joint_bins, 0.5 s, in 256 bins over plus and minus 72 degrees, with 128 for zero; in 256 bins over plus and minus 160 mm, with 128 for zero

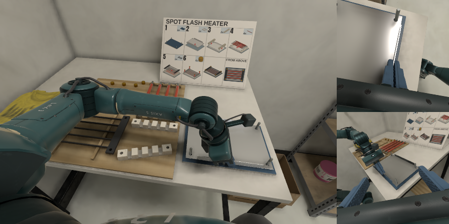R joints 17 33 17 109 -78 93 -47, 435 -244 196, 29 91 -31, 95 -30 0, 110. L joints 68 31 -84 111 -113 62 6, 418 -18 33, 16 -48 -86, -96 -29 -1, 2. Torso joints 338. Base. Camera 104 36 471, 66 31 -68, 43 -90 0

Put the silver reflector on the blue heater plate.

128 128 128 128 128 128 128 255 127 128 128 128 127 127 128 0 128 128 128 128
